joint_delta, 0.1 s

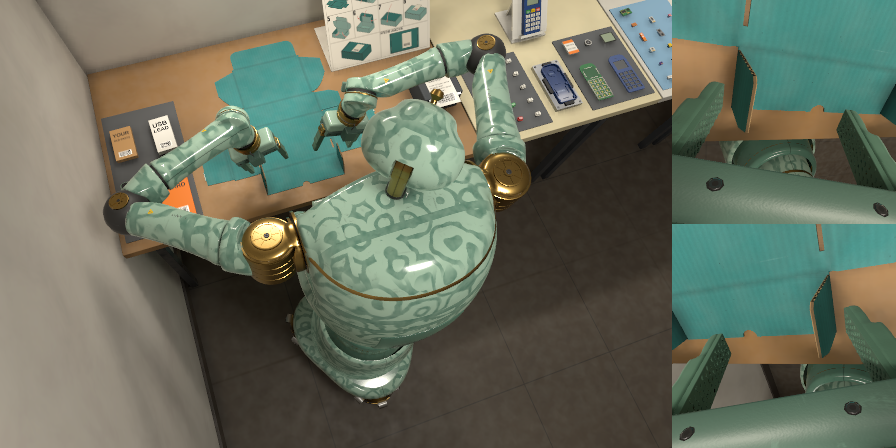R joints 104 24 -105 114 -112 69 -108, 408 -3 895, 0 30 -95, -1 -95 -30, 89. L joints 85 59 -85 125 111 -85 89, 408 179 896, 0 -30 -95, -1 -95 30, 89. Torso joints 276. Base. Camera -214 252 2046, 32 -15 -93, -32 -95 4

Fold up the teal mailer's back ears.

R527485485415549544398504 L533462491410539434479504 B500500500
